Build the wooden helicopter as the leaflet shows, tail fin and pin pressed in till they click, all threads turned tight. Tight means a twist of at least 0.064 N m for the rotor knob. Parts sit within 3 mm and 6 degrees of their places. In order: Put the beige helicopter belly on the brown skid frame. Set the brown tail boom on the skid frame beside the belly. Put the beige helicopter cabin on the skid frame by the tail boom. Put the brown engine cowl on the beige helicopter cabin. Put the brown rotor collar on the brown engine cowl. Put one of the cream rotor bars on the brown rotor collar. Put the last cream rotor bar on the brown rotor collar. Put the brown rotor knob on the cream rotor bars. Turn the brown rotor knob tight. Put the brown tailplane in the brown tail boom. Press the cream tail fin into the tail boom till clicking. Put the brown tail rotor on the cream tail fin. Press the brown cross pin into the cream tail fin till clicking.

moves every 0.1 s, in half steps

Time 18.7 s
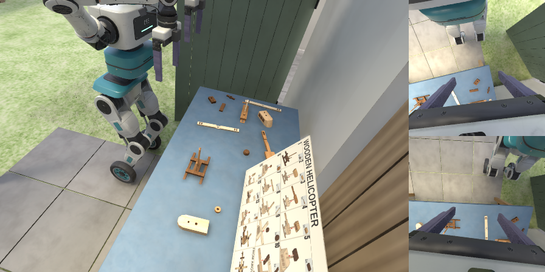C544 R476612450500600500535500594128e404548431 L498606531500600500535500594128e500551606

hold
B500500498
B500500491
B500500482
B500500474
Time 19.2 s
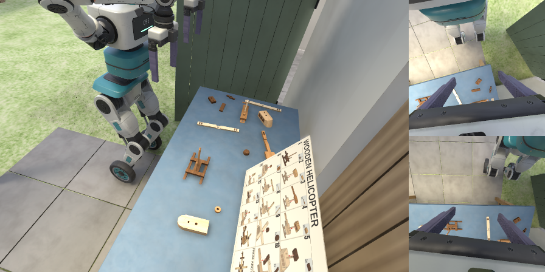C544 R472612448500600500539500592128e401548432 L497606528500600500539500592128e501551603

L499500498 B500500466
R497500499 B500500458
B500500451
B500500444
B500500438
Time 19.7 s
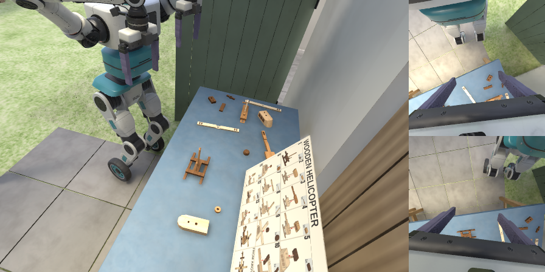C544 R452612437500600500555500583128e380549434 L491606512500600500555500583128e509551586

L499500498 B500500433
B500500429
B500500425
B500500422
B500500421
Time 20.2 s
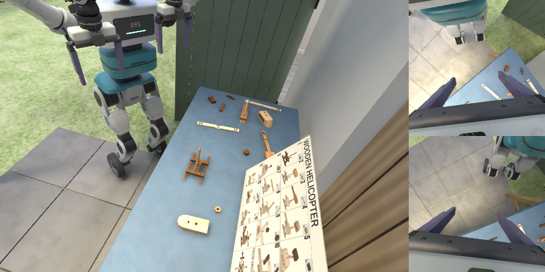C544 R422612429500600500575500567128e348549446 L478606491500600500575500567128e515551556

R498500501 B500500420
B500500420
B500500422
B500500424
B500500427
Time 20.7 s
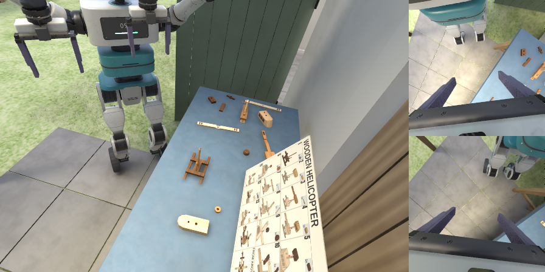C544 R380612431500600500592500538128e319549469 L454606471500600500592500538128e511551523

B500500431
B500500435
B500500441
R502500499 B500500447
B500500454
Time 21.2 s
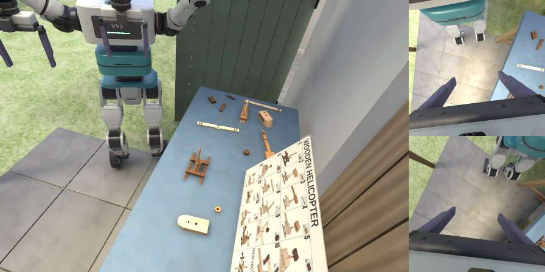C544 R354612440500600500599500516128e302549492 L435606462500600500599500516128e501551499

B500500462
B500500470
L503500501 B500500478
R502500499 B500500486
hold
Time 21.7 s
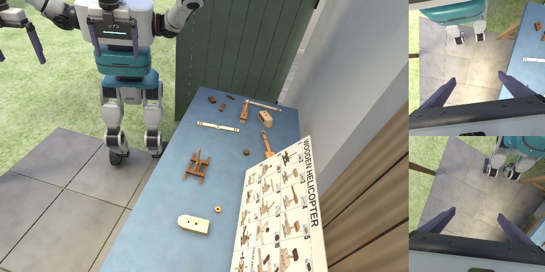C544 R344612445500600500600500507128e297549503 L427606460500600500600500507128e495551489

B504500499
B512500501
B521500501
R500502496 B529500500
B536500500
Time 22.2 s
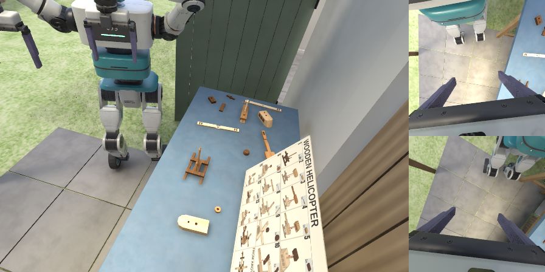C544 R345612437500600500600500507128e297549495 L427606452500600500600500507128e496551481

B543500500
B550500500
B555500501
B559500501
B563500501
